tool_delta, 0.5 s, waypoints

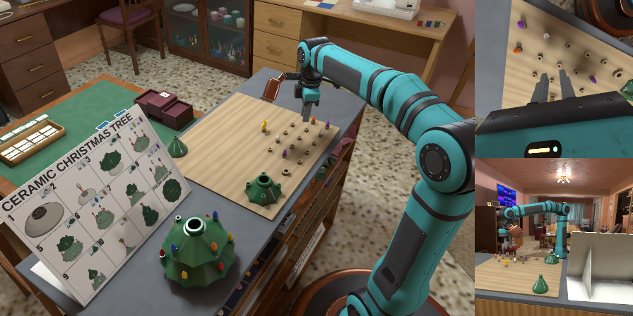R 222 712 992, 0 100 -1, 3 -1 -100, 22. Camera 812, 0 67 74, 100 1 0

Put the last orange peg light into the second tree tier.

R552424529501501506500
